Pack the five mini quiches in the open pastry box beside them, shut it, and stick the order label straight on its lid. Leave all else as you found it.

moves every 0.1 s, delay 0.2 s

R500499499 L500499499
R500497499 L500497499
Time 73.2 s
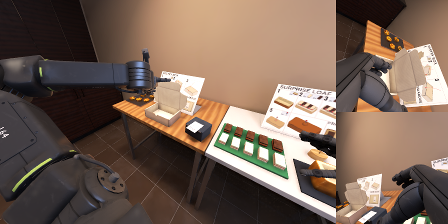C532 R581550291433534565551458575081t513490603i518589604m503590605r489590602l476588586e595605199 L491533370568524570572457445081t513510603i518411604m503410605r489410602l476412586e410513300 E547532

R500492499e500493500 L500492499e500492501
R500484498e500485500 L499484498e500484500
R500475498e500476500 L499474498e500476500
R499467498e502470502 L499466498e500471499
R499465498e503467503 L500464498e501469500
R500466499e502468502 L500466499e501470500
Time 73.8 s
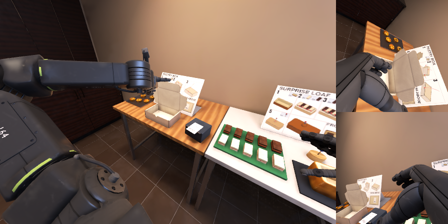C532 R581550291433534565551458575081t513490603i518589604m503590605r489590602l476588586e595605199 L491533370567524570572457445081t513510603i518411604m503410605r489410602l476412586e410513299 E547532

R500468499e501470501 L500469499e501470501
R500470499e500471500 L500470499e500471501
R499471499e499471500 L500471498e500471501
R499471498e499471500 L500470498e500471501
R500471498e499471499 L499470498e500471501
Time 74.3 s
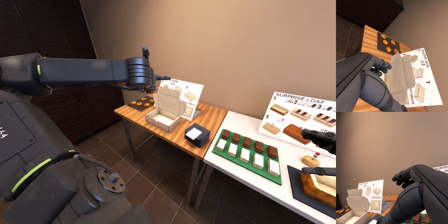C532 R581548291433534565551458575081t513490603i518589604m503590605r489590602l476588586e596604200 L491531370567524570572457445081t513510603i518411604m503410605r489410602l476412586e410513299 E547532

R500469498e500470500 L499469498e500470500
R500471499e499471499 L499471499e500470501
R500476499e497474497 L500476499e500471502
R500484499 L500484499
hold
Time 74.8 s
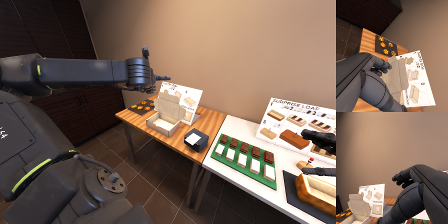C532 R581548291433534565551458575081t513490603i518589604m503590605r489590602l476588586e596604200 L491531370567524570572457445081t513510603i518411604m503410605r489410602l476412586e410513299 E547532

L500496498
hold
hold
hold
hold
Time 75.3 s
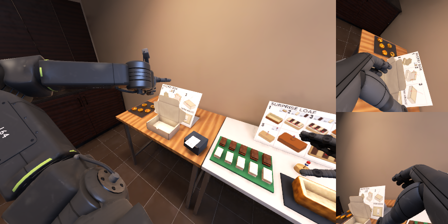C532 R581550291433534565551458575081t513490603i518589604m503590605r489590602l476588586e595605199 L491533370567524570572457445081t513510603i518411604m503410605r489410602l476412586e410513300 E547532

Li499500500m500511500r500504501
Li497500500m500533492r500524499l501513505
Li496500500m501548473r501551481l504539502
Li496500500m502539461r502550459l506553481
Lm502519467r503529457l505540461
Lm501505482r501507472l502516465
Ll501501483
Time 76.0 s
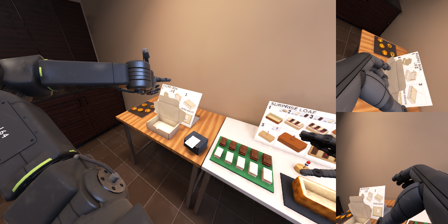C532 R581550291433534565551458575081t513490603i518589604m503590605r489590602l476588586e595605199 L491533370567524570572457445066t513510603i514411604m504453589r489450594l478440591e410513300 E547532

Lr500499497l500499494
hold
Rr500496501
Ri501500500m501500500r500476499l501487505
Ri502500500r501449481l504461502
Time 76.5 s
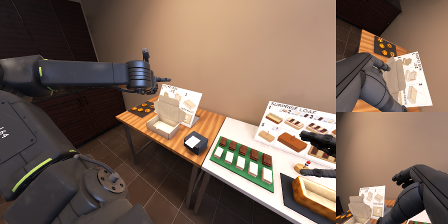C532 R581550291433534565551458575081t513490603i518589604m503590605r489590602l476588586e595605199 L491533370567524570572457445060t513511603i513412604m505464563r492466556l482468551e410513300 E547532

Rm502500500r502451459l506447481
Rr503472456l505460461
Rr502493472l503484465
Rr500500490l501499483
Rr500500498l500501494
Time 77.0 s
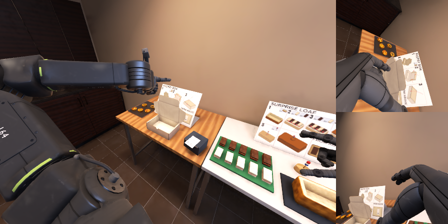C532 R581550291433534565551458575081t513490603i520589604m505590605r492534566l482533570e595605199 L491533370567524570572457445060t513511603i513412604m505464563r492466556l482468550e410513300 E547532

Rr500500499l500501497
L500502498499500499500
L502506497495501497500
L504513496490502494500e498504503
L507519493485503490500e497507504
L511525490479505486500e496510505
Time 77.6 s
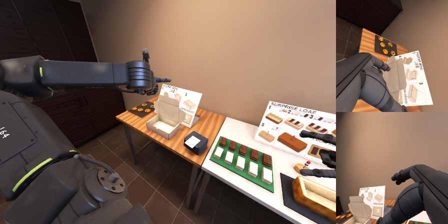C532 R581550291433534565551458575081t513489603i520589604m505590605r492534556l482533550e595605199 L491534370568525569571455446060t513511603i513412604m505464563r492466556l482468550e410514300 E547532

L516530486474506481500e495513507
L521532481469507476500e495516508
L527531476464507472500e495519511
L532526471460507467500e495522512
L537518468456507462500e496525514
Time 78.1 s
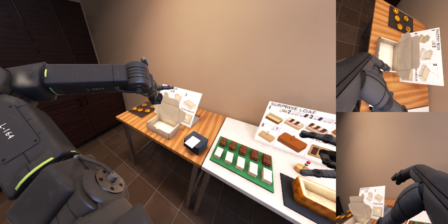C532 R581550291433534565551458575081t513489603i520589604m505590605r492534556l482533550e595605199 L496543366576528558558430457060t513511603i513412604m505464563r492466556l482468550e408517302 E547532

L541508466452506457500e497527515
L543495467449504453500e498529517
L543482472447502449500e500530518
L540470480444498447500e502532520
L535461491441494446500e504533521
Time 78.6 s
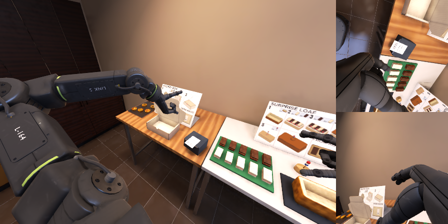C532 R581550291433534565551458575081t513489603i520589604m505590605r492534556l482533550e595605199 L512549353592510538506401511060t513511603i513412604m505464563r492466556l482468550e407526306 E547532

L528457505438490448500e505533521
L522458520436487450500e509534523
L516465533433484454500e512532523
L512477544431482459500e514530523
L510493550429481466500
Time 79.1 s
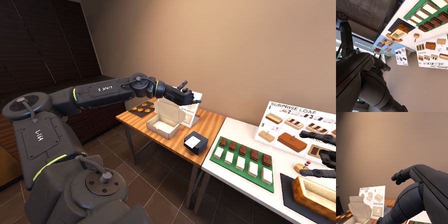C532 R581550291433534565551458575081t513489603i520589604m505590605r492534556l482533550e595605199 L523535353584482552446453570060t513511603i513412604m505464563r492466556l482468550e408537314 E547532

L510510551427481473500
L512526546427483480500
L516540537427486486500
L519549526429489492500
L523556513431492497500
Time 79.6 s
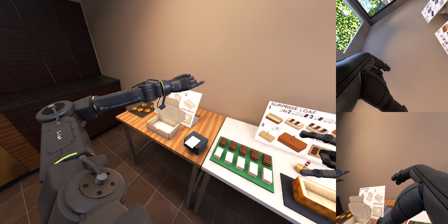C532 R581550291433534565551458575081t513489603i520589604m505590605r492534556l482533550e595605199 L527536372565514575428544554060t513511603i513412604m505464563r492466556l482468550e414547322 E547532

Re500500500 L524558499434497501500e524516518
L526556486439501504500e523513518
L525549475444504506500e522508516
L523542468449506507500
L521535464454508508500
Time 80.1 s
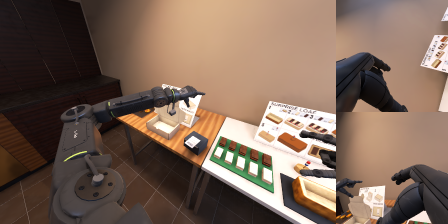C532 R581550291433534565551458575081t513489603i520589604m505590605r492534556l482533550e595605199 L535558375561567543428569495060t513511603i513412604m505464563r492466556l482468550e422554329 E547532

L518528463460508507500
L515520465466508506500e515504509
L511514468473508505500e513502507
L508509474479507504500e511500506
L505505480485505503500
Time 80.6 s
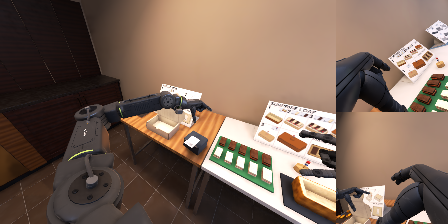C532 R581550291433534565551458575081t513489603i520589604m505590605r492534556l482533550e595605199 L542572361556583494421551467060t513511603i513412604m505464563r492466556l482468550e429557333 E547532

L503503487491503502500
L502500493495502501500
hold
hold
hold
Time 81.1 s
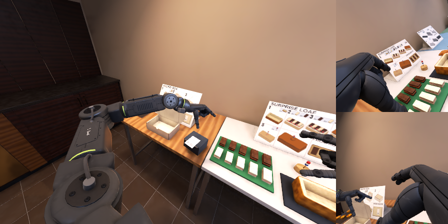C532 R581550291433534565551458575081t513489603i520589604m505590605r492534556l482533550e595605199 L544574355552582477417543464060t513511603i513412604m505464563r492466556l482468550e431557334 E547532

hold
hold
hold
L500499498
L499499497
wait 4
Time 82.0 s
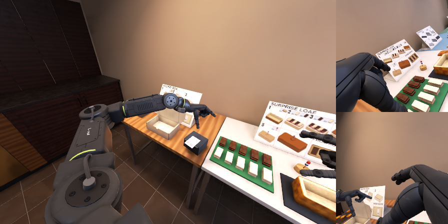C532 R581550291433534565551458575081t513489603i520589604m505590605r492534556l482533550e595605199 L544573354552582476417542464060t513511603i513412604m505464563r492466556l482468550e432557334 E547532

R501502498
R508511495498500500500
R522530488495501500500
R538554476491502499500
R554577460488502498500
R563594442485502498500e484506418
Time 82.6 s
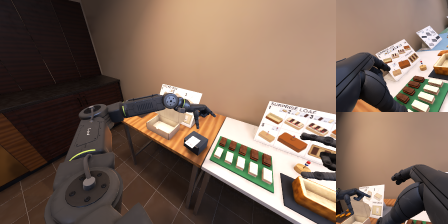C532 R583553290433536565551459576081t513489603i520589604m505590605r492534556l482533550e595606197 L544574354552582476417542464060t513511603i513412604m505464563r492466556l482468550e432557334 E547532

R566601424485502497500e481496407
R563597410485502495500e481482403
R557585403487502493500e483470408
R549567406489501491500e487461420
R540549417491501491500e491458436 L500499499
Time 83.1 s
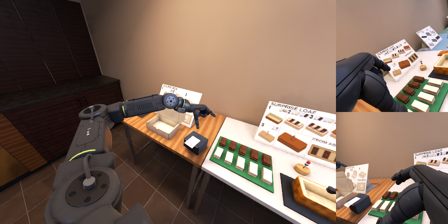C532 R605586270436548560553471580081t513489603i520589604m505590605r492534556l482533550e588608167 L544574354552582476417542464060t513511603i513412604m505464563r492466556l482468550e431557334 E547532

R530532434494500491500e496461453
R520518455496500493500e499470470
R511509474
hold
hold
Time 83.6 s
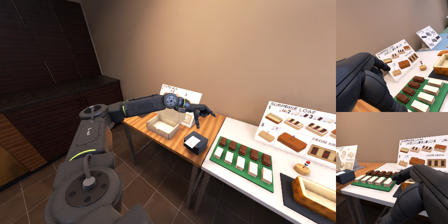C531 R620606241442560555551474582081t513489603i520589604m505590605r492534556l482533550e584594143 L544573355552582476417542464060t513511603i513412604m505464563r492466556l482468550e432557335 E547532

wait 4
R499499499
hold
R498499499
hold
hold
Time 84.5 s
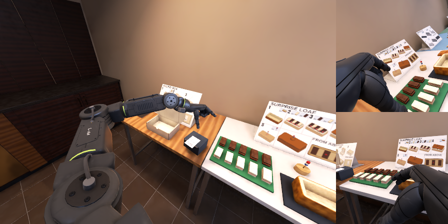C532 R622607238443562555551474582081t513489603i520589604m505590605r492534556l482533550e584592141 L544573355552582476417542464060t513511603i513412604m505464563r492466556l482468550e432557335 E547532

R499499499
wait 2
B500501500
B502506501
B504513503
B506520504
B508527506
B511535507
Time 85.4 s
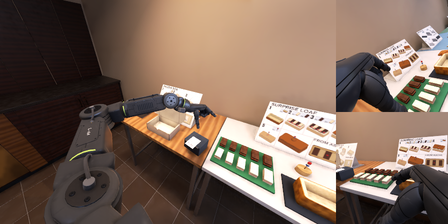C531 R621607238443562555551474582081t513489603i520589604m505590605r492534556l482533550e583592143 L544573355552582476417542464060t513511603i513412604m505464563r492466556l482468550e431557337 E547532

B513542508
B515547509
B516552511
B517558512
B519563513
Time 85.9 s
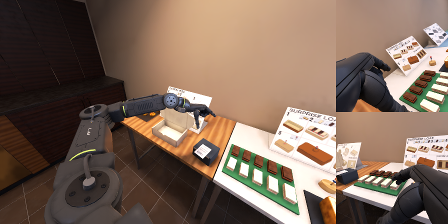C531 R621607238443562555551474582081t513489603i520589604m505590605r492534556l482533550e584592142 L544573355552582476417542464060t513511603i513412604m505464563r492466556l482468550e431557335 E547532

B520566513
B521569514
B521571514
B522572515
B522573515
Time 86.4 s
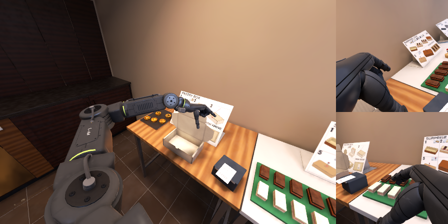C532 R622607237443562555551474582081t513489603i520589604m505590605r492534556l482533550e584592141 L544573355552582476417542464060t513511603i513412604m505464563r492466556l482468550e432557335 E547532

B522573515
B521572514
B521570514
B520568514
B519565514
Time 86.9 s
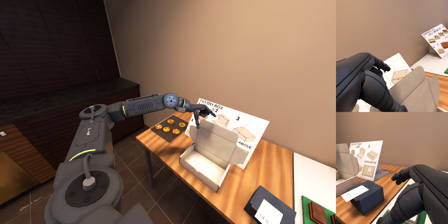C532 R622607237443562554551474582081t513489603i520589604m505590605r492534556l482533550e584592141 L544573354552582476417542464060t513511603i513412604m505464563r492466556l482468550e432557335 E547532

B518561512
B517556511
B516551510
B514545510
B512539508
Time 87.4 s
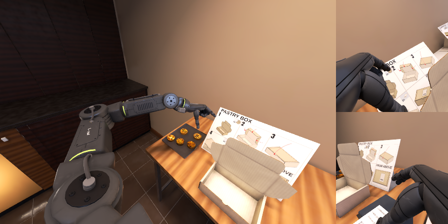C532 R622607237444562554551474582081t513489603i520589604m505590605r492534556l482533550e583592143 L544573354552582476417542464060t513511603i513412604m505464563r492466556l482468550e430557337 E547532

R500500497500500500500 B510532507
B508525505
B505518504
B503511502
hold
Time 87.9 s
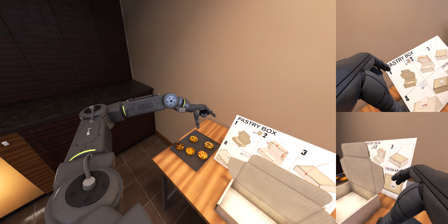C532 R622607237444562554551474582081t513489603i520589604m505590605r492534556l482533550e584592140 L544573354552582476417542464060t513511603i513412604m505464563r492466556l482468550e432557334 E547532

hold
hold
R500499499
hold
hold
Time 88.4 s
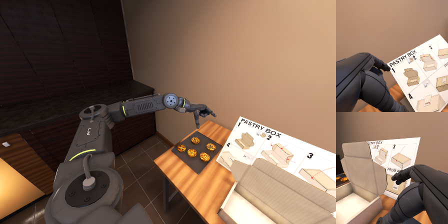C532 R622607237443562554551474582081t513489603i520589604m505590605r492534556l482533550e584592141 L544573354552582476417542464060t513511603i513412604m505464563r492466556l482468550e432557335 E547532

hold
hold
hold
E486506
E459518
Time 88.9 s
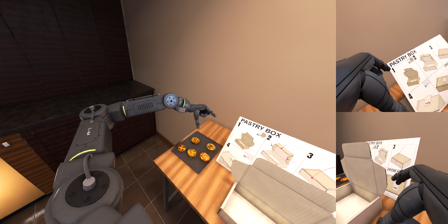C532 R622607237443562554551474582081t513489603i520589604m505590605r492534556l482533550e584592141 L544573355552582476417542464060t513511603i513412604m505464563r492466556l482468550e432557335 E547532

E424535
E392549
E373558
E370559
E385552
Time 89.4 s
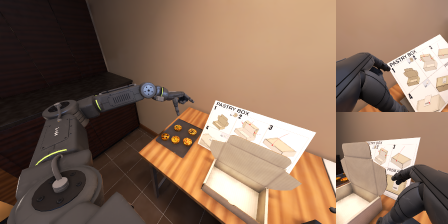C538 R615604268432562539529474592081t513489603i520589604m505590605r492534556l482533550e602589165 L512571363556582489428542445060t513511603i513412604m505464563r492466556l482468550e407554317 E533538

E415538
hold
hold
hold
hold
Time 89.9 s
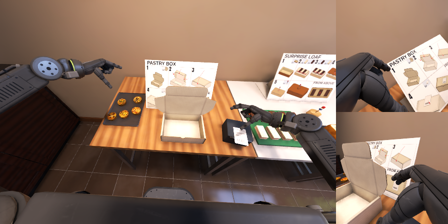C552 R576599326422562498477474594081t513489603i520589604m505590605r492534556l482533550e619584232 L439565354553582520467542416060t513511603i513412604m505464563r492466556l482468550e374549260 E501552

hold
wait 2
L501513501497499504500t500495501i500505501
L503527503494497508500
L505545506490496512500t500495501i500505501
L506558508488495516500t500494500i500501499
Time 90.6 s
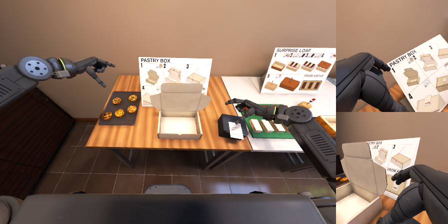C553 R574599328422562496475474593081t513489603i520589604m505590605r492534556l482533550e618584235 L436565352553582522469542415060t513510603i513413604m505464563r492466556l482468550e373549257 E500553

L507566510486494518500i500499499
L507570510486493520500i500497498
L507571511485493520500i500497498
L507573511486493520500i500496498e521514537
L506574513488494517500t500498501i500494499e523517536
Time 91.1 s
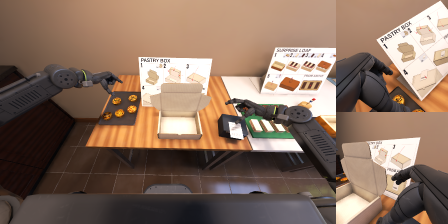C553 R574599328422562496475474593081t513489603i520589604m505590605r492534556l482533550e618584235 L437587355535593510469522408045t513501604i513423607m505464563r492466556l482468550e376552265 E500553

L505572514491496513500t500490501i500502500m500500498r500500498l501499499
L503562513t500501500i500498498m500500499r500501500
L501548511m500500501
L500530507i500496498m500500501r500500501
Lt500502500i500498499l500501501
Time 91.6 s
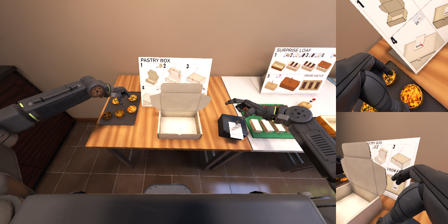C553 R574599328422562496475474593081t513489603i520589604m505590605r492534556l482533550e618584235 L439614360515599497473501404040t513496605i513424607m505463561r492466555l482467550e384559277 E500553

hold
hold
hold
hold
hold
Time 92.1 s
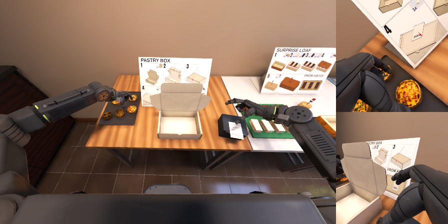C553 R574598328422562496475474593081t513489603i520589604m505590605r492534556l482533550e618584235 L439622362514599496473500404047t513501605i513420605m505464562r492466556l482468550e386562280 E500553

hold
L498500499
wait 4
L500509501t500502500i500498500
L501519502
L501529503
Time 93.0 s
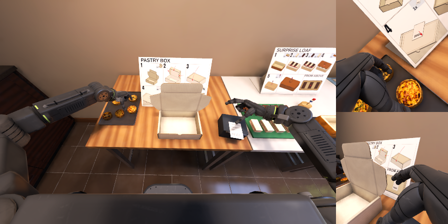C553 R574598328422562496475474593081t513489603i520589604m505590605r492534556l482533550e618584235 L438622362514599496473500404047t513501605i513420605m505464562r492466556l482468550e386562279 E500553

L501532502
L501530501
L500525500
L500517499
hold
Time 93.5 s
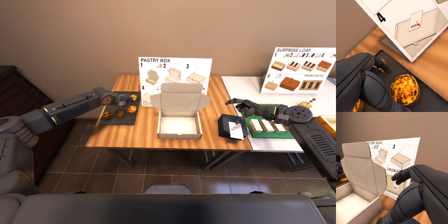C553 R574598328422562496475474593081t513489603i520589604m505590605r492534556l482533550e618584235 L439631363514599496473500404050t513503605i513418605m505464562r492466556l482468550e389566281 E500553

L500504499500499501500
hold
hold
L500499499500500500500
hold
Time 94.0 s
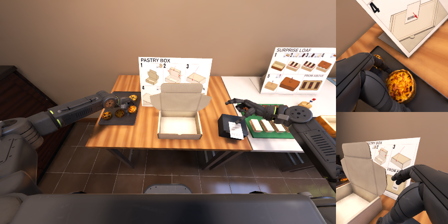C553 R574598328422562496475474593081t513489603i520589604m505590605r492534556l482533550e618584235 L439636363513599496473500404050t513503605i513418605m505464562r492466556l482468550e390568281 E500553

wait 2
Lt500498500i500504500
Lt500496500i500506500
Lt500496500i500506500
Lt500496500i500506500
Lt500496500i500506500
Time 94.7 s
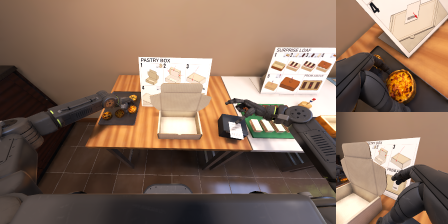C553 R574598328422562496475474593081t513489603i520589604m505590605r492534556l482533550e618584235 L439635363513599496473500404045t513500605i513423605m505464562r492466556l482468550e390568281 E500553

Li500506500
Lt500497500i500506500
Lt500497500i500506500
Lt500499500i500502500
Lt500494500i500506500m500500499r500500498l500499499
Lt501489500i501510499m500500497l501500498
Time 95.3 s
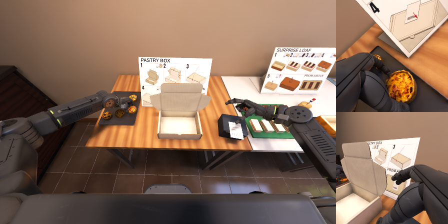C553 R574598328422562496475474593081t513489603i520589604m505590605r492534556l482533550e618584235 L439635363513599496473500404036t513496605i513431605m505463562r492466556l482467550e390568281 E500553

Lt501488500i501511499r500500497
L500497499t500487499i501513498m500500497l501500498
L500485499t500487499m500500497r500500498l500500498
L501471498r500500498l500500498
L507458491i501512499m500500497r500500498l500500498
L516453480500501500500e488480493
L531459465500502500500m500500498r500500498l500500498
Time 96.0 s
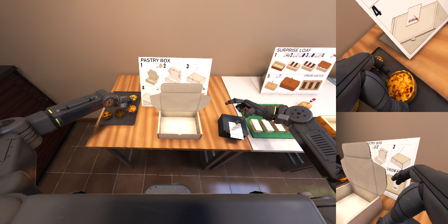C553 R574598328422562496475474593081t513489603i520589604m505590605r492534556l482533550e618584235 L439632363513599496473500404033t513494604i513433605m505463557r492466552l482467547e389567281 E500553

L543471451500503500500m500500498r500500498
L552482442500504500500
L558488439m500499498r500499498l500499499
L564491442500504499500
L569492449
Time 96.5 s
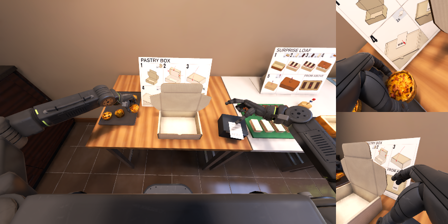C553 R574599328422562496475474593081t513489603i520589604m505590605r492534556l482533550e618584235 L450619351513599497471500404033t513494604i513433605m505463554r492467549l482467545e385562278 E500553

L576493460499503499500e532516532
L580495471499503500500r500499499l500499499
L584496484
L586497493500502500500
L586498500500502499500e574516543
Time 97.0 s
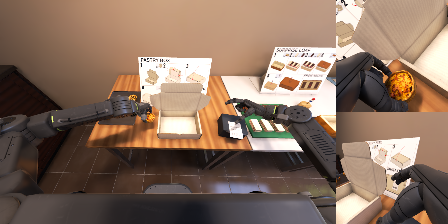C553 R574599328422562496475474593081t513489603i520589604m505590605r492534556l482533550e618584235 L476617334513599496468500405034t513494604i513433605m505462553r492465548l482466544e392568285 E500553

L586498503e577510539
L584499504e577497536
L579499504e575494529
L565498503501501500500e563494520
L548498502e548497512
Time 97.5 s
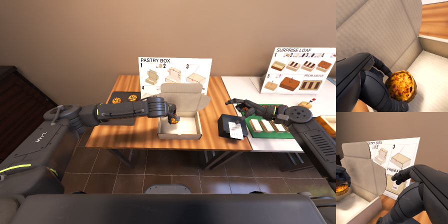C553 R574599328422562496475474593081t513489603i520589604m505590605r492534556l482533550e618584235 L508616333513599494465499406034t513494604i513433605m505462553r492465547l482465543e419573301 E500553

L528499501e529499506
L514499500
hold
hold
hold
